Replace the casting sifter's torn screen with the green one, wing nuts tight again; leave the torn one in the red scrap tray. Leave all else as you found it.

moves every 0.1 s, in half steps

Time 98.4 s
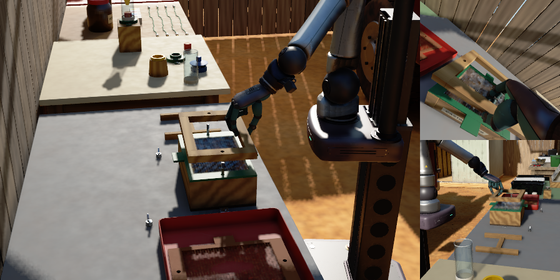C526 R526672631489599500402489485020t516530624i524565626m506565625r490543556l478542551e609576693

hold
R501502503
R499506502498498499500
R498510504
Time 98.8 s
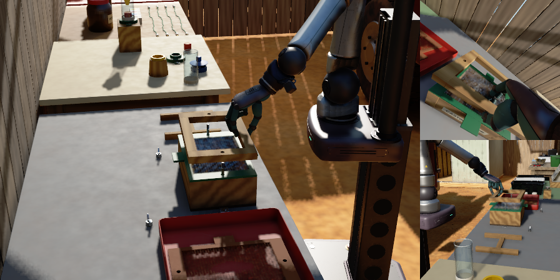C526 R526673631489599499402489485020t516530624i524565626m506565625r490543556l478542551e609576693

R498510504498498499500
R500508504498498499500
hold
hold
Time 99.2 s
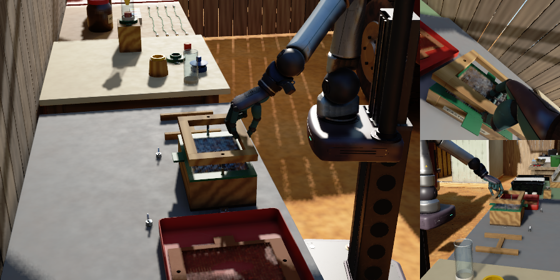C526 R526675631490600499402490484020t516530624i524565626m506565625r490543556l478542551e610577692

hold
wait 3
R500498500
hold
hold
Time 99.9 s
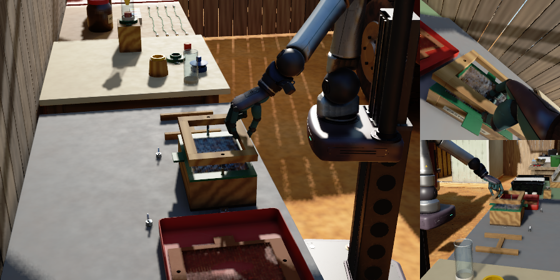C526 R526675631491600498402490484020t516530624i524565626m506565625r490543556l478542551e610577691

R499498502
hold
R499498502
Rt502527490i497483494
hold
R499498502501500503500e495500502
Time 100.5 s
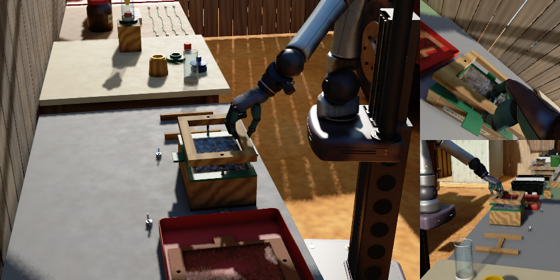C526 R526675631490600498402490484020t516530624i523565626m506565625r490543556l478542551e610577691

R499498502501498503500
hold
R502500501
R502506501
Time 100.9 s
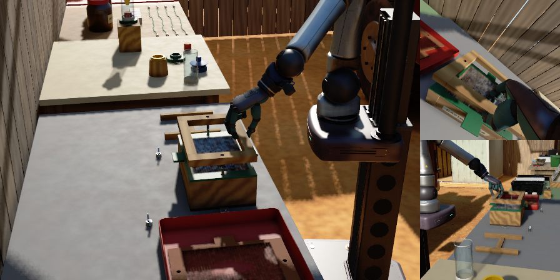C526 R526675631490599499402490483020t516530624i523565626m506565625r490543556l478542551e609577691

R501510503
R501514503
R501512503
hold
